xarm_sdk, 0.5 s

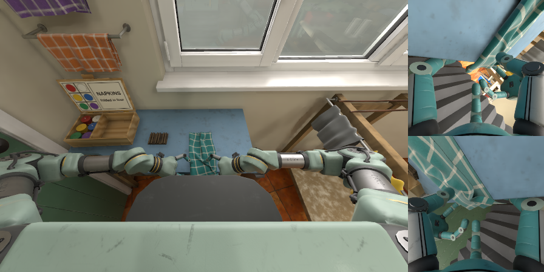R 325 -22 10, 9 69 -72, -90 -24 -35, 80, tips 0 -48 147, 42 24 147, -41 24 147. L 324 72 18, 10 -69 -72, 91 -23 35, 75, tips 0 46 147, 40 -23 147, -39 -23 147. Base. Head 0 54. Camera 98 0 619, 58 0 -82, 0 -100 0
right.set_servo_cartesian([325.2, -22.2, 10.4, -154.0, 37.0, -58.6])
right.set_gripper_position(480)
right.move_thumb(0.0, -48.5, 146.6)
right.move_index(41.6, 24.2, 146.8)
right.move_middle(-41.3, 24.1, 146.8)
left.set_servo_cartesian([324.0, 71.8, 18.0, 154.1, 37.4, 59.6])
left.set_gripper_position(449)
left.move_thumb(0.0, 45.9, 147.0)
left.move_index(39.5, -22.8, 146.8)
left.move_middle(-39.1, -22.5, 146.7)
base.move(0.0, 0.0, 0.0)
head.move(-0.1, 54.4)

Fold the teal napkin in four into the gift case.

right.set_servo_cartesian([324.3, -15.5, 19.0, -153.9, 37.0, -58.7])
right.set_gripper_position(363)
right.move_thumb(0.0, -40.1, 146.3)
right.move_index(33.6, 19.5, 146.2)
right.move_middle(-32.5, 18.8, 146.2)
left.set_servo_cartesian([324.4, 48.7, 17.5, 154.1, 37.3, 59.5])
left.set_gripper_position(424)
left.move_thumb(0.0, 43.9, 147.0)
left.move_index(38.0, -22.4, 146.8)
left.move_middle(-37.3, -21.2, 146.8)
base.move(0.0, 0.1, 0.0)
